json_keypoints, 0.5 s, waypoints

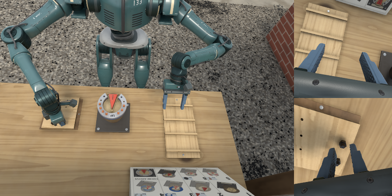R 528 -275 63, 0 0 -100, 88 48 0, 28. L 504 236 189, 52 0 -86, 1 -100 1, 70. Base. Camera 896 26 913, -51 11 -85, 3 99 11
{"right": {"points": [527.9, -274.3, 182.8, 507.4, -286.2, 62.7, 549.4, -263.1, 62.8]}, "left": {"points": [442.2, 236.2, 291.4, 504.7, 190.7, 189.1, 504.1, 281.1, 188.5]}, "base": [0.0, 0.0, 0.000]}

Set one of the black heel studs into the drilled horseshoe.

{"right": {"points": [527.9, -274.1, 155.8, 507.0, -286.3, 35.7, 549.7, -262.7, 35.8]}, "left": {"points": [442.3, 235.9, 291.3, 504.6, 190.7, 188.6, 504.1, 281.1, 188.4]}, "base": [-0.6, 0.0, 0.000]}
